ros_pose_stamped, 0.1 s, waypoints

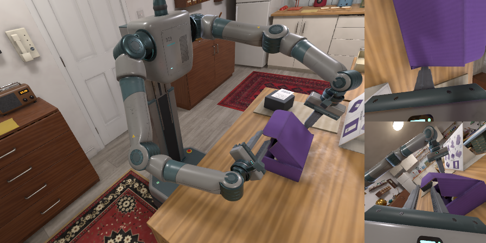R 613 -108 958, 0 100 0, 66 0 -75, 37. L 717 125 884, -31 0 -95, -95 0 31, 0. Base. Camera 780 -709 1488, -57 58 -58, 77 62 -13
right_pose: {position: {x: 0.6127, y: -0.1085, z: 0.9578}, orientation: {x: -0.662, y: -0.250, z: -0.251, w: 0.661}}
right_gripper: {position: 0.0370}
left_pose: {position: {x: 0.7170, y: 0.1245, z: 0.8837}, orientation: {x: 0.698, y: -0.699, z: -0.109, w: 0.112}}
left_gripper: {position: 0.0000}
base: {forward: 0.0000, left: 0.0000, turn_left: 0.000}

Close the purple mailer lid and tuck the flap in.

right_pose: {position: {x: 0.6123, y: -0.1238, z: 0.9765}, orientation: {x: -0.669, y: -0.235, z: -0.233, w: 0.666}}
right_gripper: {position: 0.0260}
left_pose: {position: {x: 0.7153, y: 0.1241, z: 0.8766}, orientation: {x: 0.698, y: -0.699, z: -0.108, w: 0.111}}
left_gripper: {position: 0.0002}
base: {forward: -0.0003, left: -0.0003, turn_left: 0.000}
